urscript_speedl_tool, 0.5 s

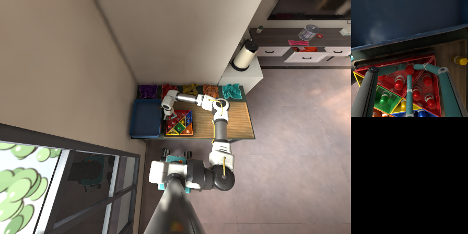R -58 1053 403, 0 100 0, 66 0 75, 27, tips 0 -19 199, 17 11 200, -17 10 200. Base. Camera 1830, 0 93 36, 100 0 0

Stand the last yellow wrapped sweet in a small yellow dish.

speedl(in_tool([0.001, 0.001, -0.040, 0.00, 0.00, 0.00]), a=5)
rq_move(210)
set_thumb([0.000, 0.000, 0.000])
set_index([0.000, 0.000, 0.000])
set_middle([0.000, 0.000, 0.000])
set_base([0.000, 0.000, 0.000])
